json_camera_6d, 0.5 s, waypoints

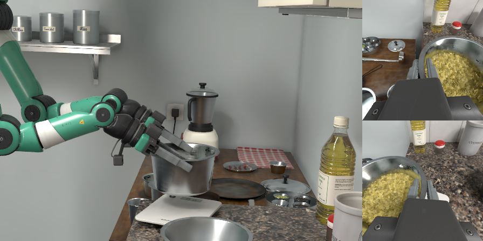R 15 110 1441, 85 51 15, -3 32 -95, 18. L 20 77 1610, 84 54 0, -3 6 -100, 18. Base. Camera 683, 4 -98 -19
{"right": {"position": [0.015, 0.110, 1.441], "rotation": [0.533, -0.798, -0.281, -0.025, 0.317, -0.948], "gripper": 0.018}, "left": {"position": [0.020, 0.077, 1.610], "rotation": [0.537, -0.841, -0.065, -0.032, 0.057, -0.998], "gripper": 0.018}, "base": [0.000, 0.000, 0.000]}

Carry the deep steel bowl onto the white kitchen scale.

{"right": {"position": [0.015, 0.109, 1.442], "rotation": [0.533, -0.799, -0.277, -0.032, 0.308, -0.951], "gripper": 0.000}, "left": {"position": [0.020, 0.075, 1.611], "rotation": [0.538, -0.840, -0.076, -0.030, 0.071, -0.997], "gripper": 0.000}, "base": [-0.001, -0.030, 0.001]}
